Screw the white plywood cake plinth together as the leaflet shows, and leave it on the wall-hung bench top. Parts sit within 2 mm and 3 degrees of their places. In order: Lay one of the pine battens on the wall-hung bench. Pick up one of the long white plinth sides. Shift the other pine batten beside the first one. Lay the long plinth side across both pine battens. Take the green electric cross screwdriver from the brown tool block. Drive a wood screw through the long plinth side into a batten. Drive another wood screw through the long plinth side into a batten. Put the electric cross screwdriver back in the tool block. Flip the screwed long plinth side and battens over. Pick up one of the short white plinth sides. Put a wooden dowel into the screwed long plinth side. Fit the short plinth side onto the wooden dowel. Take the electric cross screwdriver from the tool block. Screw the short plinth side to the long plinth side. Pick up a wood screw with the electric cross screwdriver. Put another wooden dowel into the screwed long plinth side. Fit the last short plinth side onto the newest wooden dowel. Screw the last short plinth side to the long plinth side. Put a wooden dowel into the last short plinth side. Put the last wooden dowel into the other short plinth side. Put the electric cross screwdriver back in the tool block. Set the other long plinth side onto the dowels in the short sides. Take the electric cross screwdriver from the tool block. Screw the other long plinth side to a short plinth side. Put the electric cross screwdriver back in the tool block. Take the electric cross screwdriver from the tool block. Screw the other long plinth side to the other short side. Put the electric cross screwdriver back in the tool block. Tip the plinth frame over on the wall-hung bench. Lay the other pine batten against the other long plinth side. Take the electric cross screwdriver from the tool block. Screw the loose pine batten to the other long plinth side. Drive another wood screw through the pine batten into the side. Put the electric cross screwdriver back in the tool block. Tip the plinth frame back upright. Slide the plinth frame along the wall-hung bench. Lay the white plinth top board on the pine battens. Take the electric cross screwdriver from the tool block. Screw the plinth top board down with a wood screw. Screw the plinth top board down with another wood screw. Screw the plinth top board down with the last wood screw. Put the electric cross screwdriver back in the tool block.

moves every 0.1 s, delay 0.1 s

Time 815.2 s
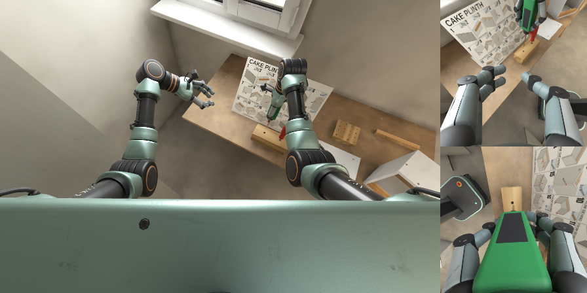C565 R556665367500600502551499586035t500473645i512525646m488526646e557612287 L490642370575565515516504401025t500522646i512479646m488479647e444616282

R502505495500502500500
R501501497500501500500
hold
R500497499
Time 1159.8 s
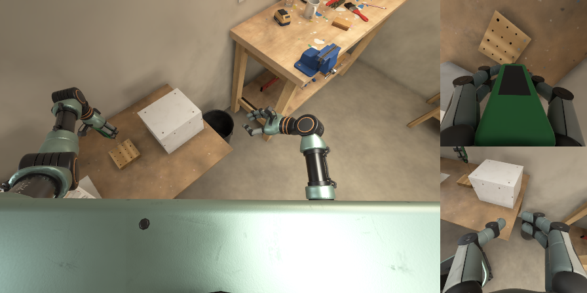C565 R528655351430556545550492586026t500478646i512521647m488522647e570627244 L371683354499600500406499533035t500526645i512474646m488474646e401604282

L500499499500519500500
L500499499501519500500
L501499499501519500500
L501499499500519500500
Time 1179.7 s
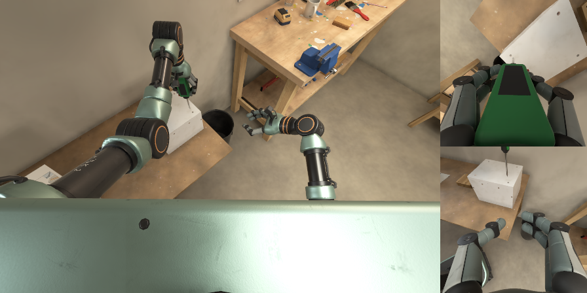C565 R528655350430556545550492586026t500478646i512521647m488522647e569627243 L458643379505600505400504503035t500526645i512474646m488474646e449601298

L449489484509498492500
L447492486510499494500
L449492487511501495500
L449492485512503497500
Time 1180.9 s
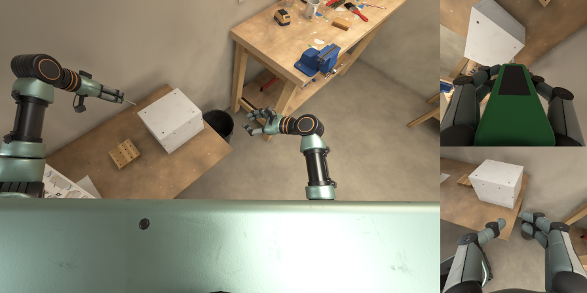C565 R528655351430556545550492586026t500478646i512521647m488522647e570627245 L399633364520589541405508530035t500526645i512474646m488474646e388603264

L473493490504510502500
L481495493502507501500
L489496495501504501500
L495497497
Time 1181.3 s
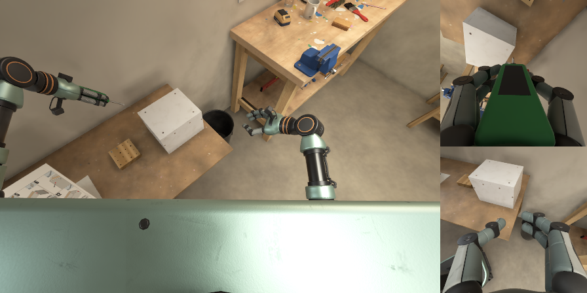C565 R528655351430556545550492586026t500478646i512521647m488522647e570627245 L388631361524587543410504543035t500526645i512474646m488474646e377593258

hold
L501498498500500500500
hold
hold
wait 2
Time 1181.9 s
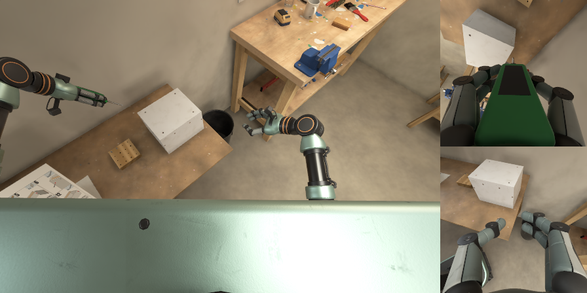C565 R528655351430556545550492586026t500478646i512521647m488522647e570627245 L387631361524587542410504543035t500526645i512474646m488474646e376592257

L503498499
hold
hold
L502497498
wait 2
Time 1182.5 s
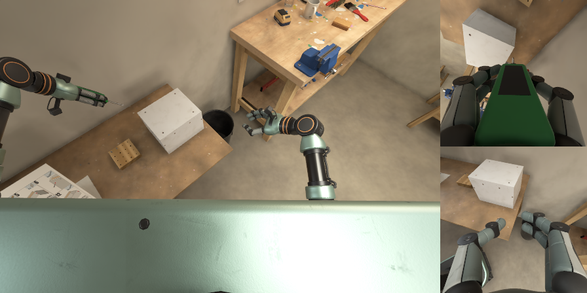C565 R528655351430556545550492586026t500478646i512521647m488522647e570627244 L388631361524587542410504543035t500526645i512474646m488474646e376592257

B502497500
B509490500
B520479501
B530469501
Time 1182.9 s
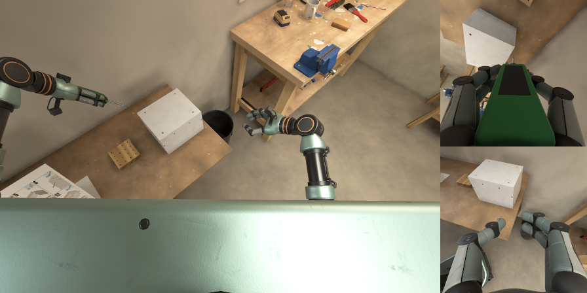C565 R529655351431556546550492586026t500478646i512521647m488522647e571627246 L388631361524587543410504543035t500526645i512474646m488474646e378592258

B537461501
B540457501
B541456501
B539458501
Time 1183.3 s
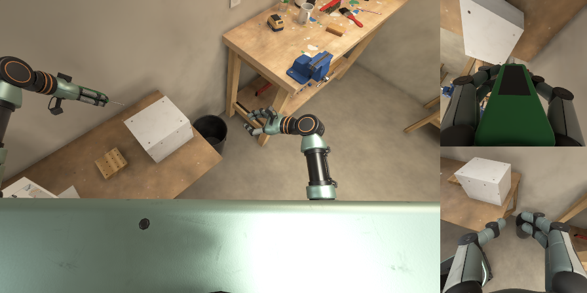C565 R529655351430556545550492586026t500478646i512521647m488522647e572627246 L388631361524587542410504543035t500526645i512474646m488474646e378593259

B535463501
B526472501
B517482500
B507493500
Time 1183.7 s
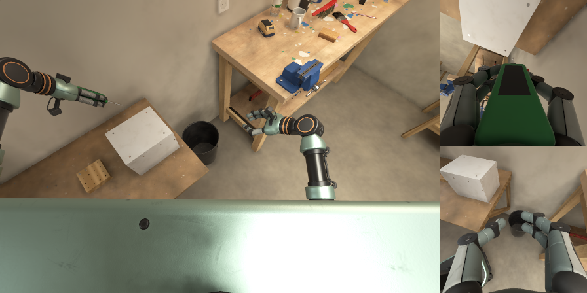C565 R528655350430556545550492586026t500478646i512521647m488522647e568627243 L387631360524588542410504543035t500526645i512474646m488474646e375592255

hold
hold
hold
hold
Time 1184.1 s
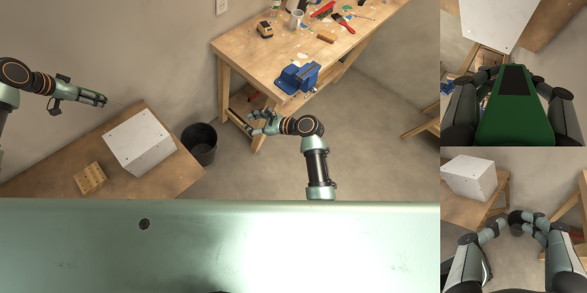C565 R528655350430556545550492586026t500478646i512521647m488522647e570627244 L388631360524587542410504543035t500526645i512474646m488474646e376592256

hold
hold
hold
hold
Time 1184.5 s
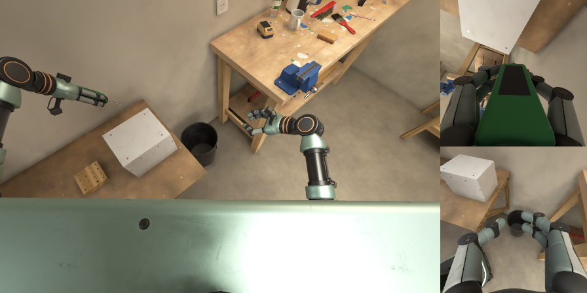C565 R528655351430556545550492586026t500478646i512521647m488522647e569627244 L388631361524587542410504543035t500526645i512474646m488474646e376592257

hold
hold
L496502494499498500500
L490506489497496501500
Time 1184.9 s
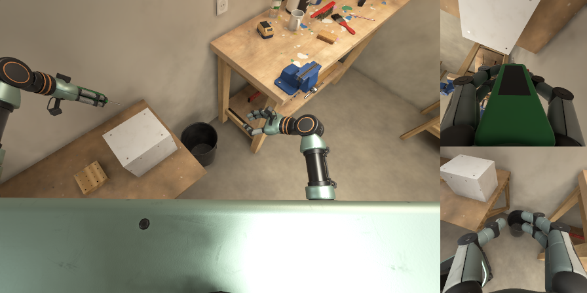C565 R528655351430556545550492586026t500478646i512521647m488522647e570627245 L387631361524587542410504543035t500526645i512474646m488474646e376592256

L481511483495494501500
L474515477494492501500
L468519472493490501500
L465521470491490502500
